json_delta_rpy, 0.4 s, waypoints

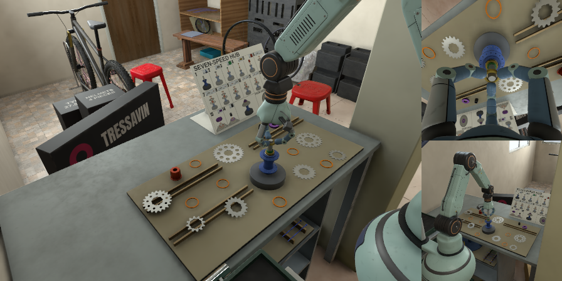R 431 3 977, 0 0 -100, 83 55 0, 22, tips 0 -19 132, 16 10 132, -17 9 132. Base. Camera -4 570 1490, 65 -50 -58, -63 -77 -4

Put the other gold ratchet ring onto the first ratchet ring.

{"arm": {"position": {"x": 0.1, "y": -0.1, "z": -22.6}, "grip": 0.05, "thumb": {"thumb_x": 0.0, "thumb_y": 6.5, "thumb_z": -4.1}, "index": {"index_x": -9.0, "index_y": -7.0, "index_z": -6.0}, "middle": {"middle_x": 10.0, "middle_y": -4.9, "middle_z": -6.9}}}
